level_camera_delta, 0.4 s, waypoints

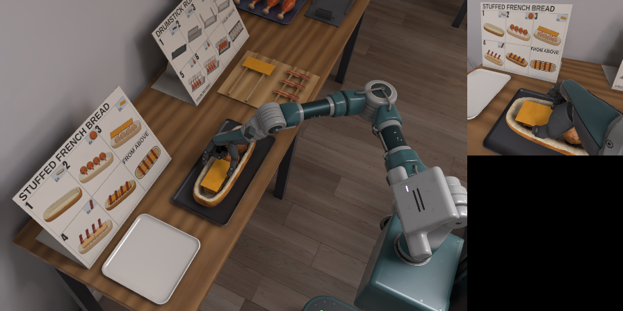R -19 1124 752, -26 83 -50, -88 1 47, 45, tips 15 6 125, 15 88 126, 6 44 74, -9 40 66, -21 39 60. Base. Camera 1212, 2 82 58, 100 -3 0

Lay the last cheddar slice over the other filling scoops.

R530467577499531501501t500500500i500500499m500500500r500500500l500500500 B500500500
